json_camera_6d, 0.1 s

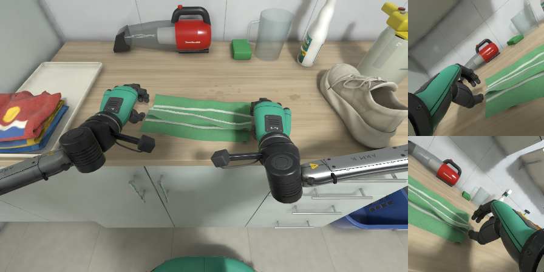R 132 -38 501, 7 1 100, 8 -100 0, 27, tips 15 26 124, 23 68 126, 6 67 126, -10 41 66, -22 39 60. L -168 -79 531, 8 0 100, -9 100 1, 26, tips 15 -26 125, 24 -67 126, 6 -68 125, -10 -40 66, -22 -39 59. Base. Head 0 46. Camera 1292, 0 -60 -80
{"right": {"position": [0.132, -0.038, 0.501], "rotation": [-0.994, -0.083, 0.068, 0.084, -0.996, 0.004], "gripper": 0.027, "thumb": [0.015, 0.026, 0.124], "index": [0.023, 0.068, 0.126], "middle": [0.006, 0.067, 0.126], "ring": [-0.010, 0.041, 0.066], "little": [-0.022, 0.039, 0.060]}, "left": {"position": [-0.168, -0.079, 0.531], "rotation": [0.993, 0.089, -0.081, -0.089, 0.996, 0.010], "gripper": 0.026, "thumb": [0.015, -0.026, 0.125], "index": [0.024, -0.067, 0.126], "middle": [0.006, -0.068, 0.125], "ring": [-0.010, -0.040, 0.066], "little": [-0.022, -0.039, 0.059]}, "base": [0.000, 0.000, 0.000], "head": [0.001, 0.801]}

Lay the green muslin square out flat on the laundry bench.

{"right": {"position": [0.145, -0.038, 0.498], "rotation": [-0.994, -0.082, 0.070, 0.084, -0.996, 0.022], "gripper": 0.030, "thumb": [0.015, 0.024, 0.124], "index": [0.023, 0.069, 0.126], "middle": [0.006, 0.070, 0.126], "ring": [-0.010, 0.041, 0.066], "little": [-0.021, 0.039, 0.059]}, "left": {"position": [-0.180, -0.079, 0.528], "rotation": [0.993, 0.088, -0.082, -0.089, 0.996, -0.007], "gripper": 0.030, "thumb": [0.015, -0.024, 0.125], "index": [0.024, -0.069, 0.126], "middle": [0.006, -0.068, 0.125], "ring": [-0.010, -0.040, 0.065], "little": [-0.021, -0.039, 0.059]}, "base": [0.000, 0.000, 0.000], "head": [0.002, 0.801]}
